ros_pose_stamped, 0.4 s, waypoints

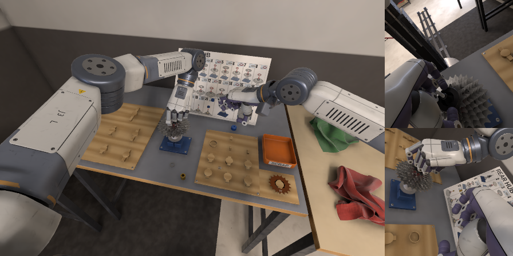R 589 -4 196, 10 18 -98, 49 85 21, 30, tips 16 16 107, 16 79 108, 6 44 75, -10 40 66, -21 39 60. L 589 200 140, 1 17 -99, 100 -1 1, 20, tips 17 -23 107, 17 -70 108, 6 -45 63, -10 -43 56, -22 -42 51. Base. Head 13 45. Camera 128 19 591, 68 16 -71, 23 -97 0
right_pose: {position: {x: 0.5895, y: -0.0041, z: 0.1963}, orientation: {x: 0.255, y: 0.961, z: 0.099, w: 0.028}}
right_gripper: {position: 0.0305}
right_thumb: {thumb_x: 0.0158, thumb_y: 0.0158, thumb_z: 0.1069}
right_index: {index_x: 0.0158, index_y: 0.0786, index_z: 0.1077}
right_middle: {middle_x: 0.0061, middle_y: 0.0440, middle_z: 0.0748}
right_ring: {ring_x: -0.0097, ring_y: 0.0405, ring_z: 0.0656}
right_little: {little_x: -0.0211, little_y: 0.0388, little_z: 0.0595}
left_pose: {position: {x: 0.5886, y: 0.1999, z: 0.1396}, orientation: {x: -0.709, y: -0.700, z: -0.062, w: 0.057}}
left_gripper: {position: 0.0196}
left_thumb: {thumb_x: 0.0168, thumb_y: -0.0227, thumb_z: 0.1069}
left_index: {index_x: 0.0169, index_y: -0.0699, index_z: 0.1077}
left_middle: {middle_x: 0.0064, middle_y: -0.0448, middle_z: 0.0626}
left_ring: {ring_x: -0.0105, ring_y: -0.0428, ring_z: 0.0561}
left_little: {little_x: -0.0221, little_y: -0.0420, little_z: 0.0505}
base: {forward: 0.0000, left: 0.0000, turn_left: 0.000}
head: {pan: 0.229, tilt: 0.792}

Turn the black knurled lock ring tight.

right_pose: {position: {x: 0.5901, y: -0.0042, z: 0.1957}, orientation: {x: 0.255, y: 0.961, z: 0.099, w: 0.027}}
right_gripper: {position: 0.0303}
right_thumb: {thumb_x: 0.0154, thumb_y: 0.0163, thumb_z: 0.1070}
right_index: {index_x: 0.0156, index_y: 0.0784, index_z: 0.1076}
right_middle: {middle_x: 0.0061, middle_y: 0.0437, middle_z: 0.0751}
right_ring: {ring_x: -0.0098, ring_y: 0.0405, ring_z: 0.0654}
right_little: {little_x: -0.0209, little_y: 0.0391, little_z: 0.0596}
left_pose: {position: {x: 0.5890, y: 0.1974, z: 0.1385}, orientation: {x: -0.693, y: -0.715, z: -0.063, w: 0.061}}
left_gripper: {position: 0.0245}
left_thumb: {thumb_x: 0.0155, thumb_y: -0.0187, thumb_z: 0.1074}
left_index: {index_x: 0.0164, index_y: -0.0741, index_z: 0.1078}
left_ring: {ring_x: -0.0107, ring_y: -0.0430, ring_z: 0.0560}
left_little: {little_x: -0.0218, little_y: -0.0420, little_z: 0.0504}
base: {forward: 0.0001, left: -0.0001, turn_left: 0.000}
